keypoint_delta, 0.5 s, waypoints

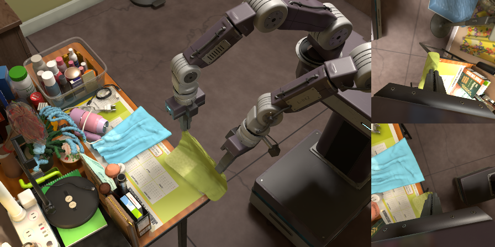R 2 1092 759, 0 100 0, 83 0 56, 2. L 107 1087 604, -41 90 -14, -67 -41 -62, 3. Camera 1905, 0 82 57, 100 0 0

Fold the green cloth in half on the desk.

R473462477494499497501500502 L476471480497499496503503502
